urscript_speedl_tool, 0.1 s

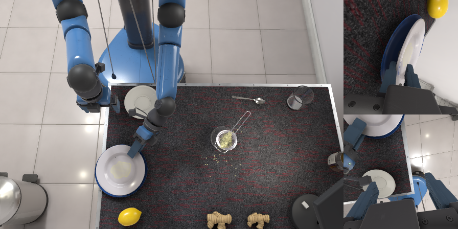R -233 881 335, 0 100 0, -100 0 0, 94. L -139 1028 210, -54 56 -63, -37 -83 -42, 20. Camera 1076, 0 94 33, 100 0 0

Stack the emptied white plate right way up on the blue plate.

speedl(in_tool([0.000, 0.000, 0.000, 0.00, 0.00, 0.00]), a=5) # right
rq_move(0) # right
speedl(in_tool([0.005, -0.040, -0.040, 0.00, 0.00, 0.00]), a=5) # left
rq_move(202) # left
